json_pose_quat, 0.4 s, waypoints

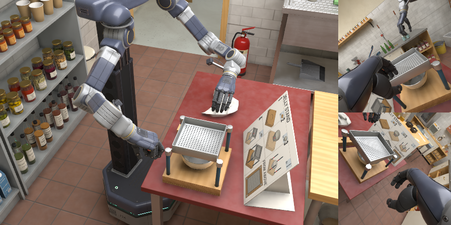R 418 -556 272, 0 0 -100, 81 59 0, 36, tips 15 21 124, 24 73 125, 7 72 125, -10 40 66, -21 39 59. L 504 -154 231, -1 -47 -88, -19 87 -46, 29, tips 15 -25 124, 21 -69 125, 4 -69 125, -13 -70 121, -27 -72 109. Base. Camera 916 -1296 1205, -37 67 -64, 88 48 0
{"right": {"position": [0.418, -0.556, 0.272], "rotation": [0.000, -0.454, -0.891, 0.001], "gripper": 0.036, "thumb": [0.015, 0.021, 0.124], "index": [0.024, 0.073, 0.125], "middle": [0.007, 0.072, 0.125], "ring": [-0.010, 0.040, 0.066], "little": [-0.021, 0.039, 0.059]}, "left": {"position": [0.504, -0.154, 0.231], "rotation": [0.026, 0.090, -0.966, 0.242], "gripper": 0.029, "thumb": [0.015, -0.025, 0.124], "index": [0.021, -0.069, 0.125], "middle": [0.004, -0.069, 0.125], "ring": [-0.013, -0.070, 0.121], "little": [-0.027, -0.072, 0.109]}, "base": [0.000, 0.000, 0.000]}

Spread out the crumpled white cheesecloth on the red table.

{"right": {"position": [0.418, -0.555, 0.272], "ring": [-0.010, 0.041, 0.065]}, "left": {"position": [0.485, -0.110, 0.235], "rotation": [0.028, 0.088, -0.965, 0.246], "thumb": [0.015, -0.024, 0.123], "index": [0.021, -0.068, 0.125], "middle": [0.004, -0.070, 0.125], "little": [-0.027, -0.071, 0.109]}}
